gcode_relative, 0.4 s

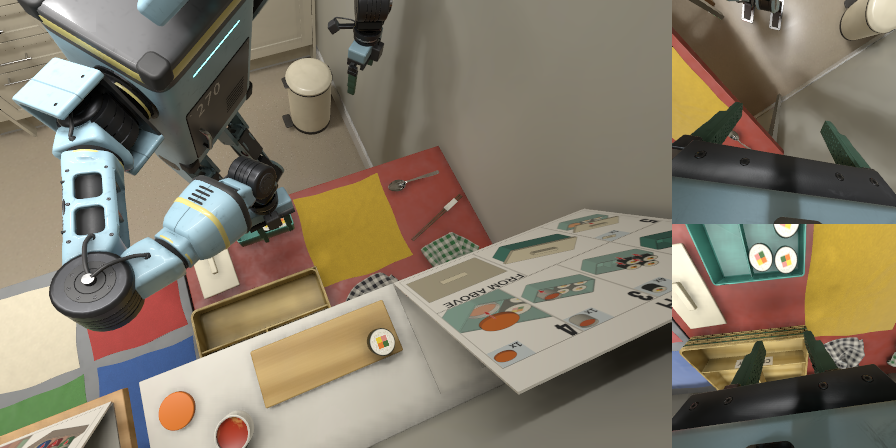R 363 -230 177, 21 -14 -97, 57 82 0, 54. L 359 267 232, 0 -2 -100, 1 100 -2, 110. Base. Camera 578 -406 964, -11 31 -94, 90 44 4

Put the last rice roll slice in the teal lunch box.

T1 G91 G1 X38.0 Y-25.6 Z64.5 A0.2 B0.2 C5.8 S54.1
